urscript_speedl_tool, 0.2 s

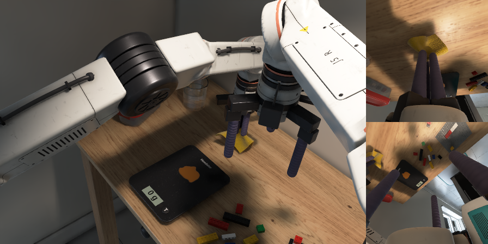R 165 493 486, 0 100 0, 62 0 -78, 116. L 185 714 777, 0 100 0, 62 0 -78, 9. Camera 775, 2 66 75, 100 -3 0

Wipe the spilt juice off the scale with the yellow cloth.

speedl(in_tool([0.000, 0.000, 0.000, 0.00, 0.00, 0.00]), a=5) # right
rq_move(0) # right
speedl(in_tool([-0.125, -0.024, -0.116, 0.00, 0.00, 0.00]), a=5) # left
rq_move(245) # left
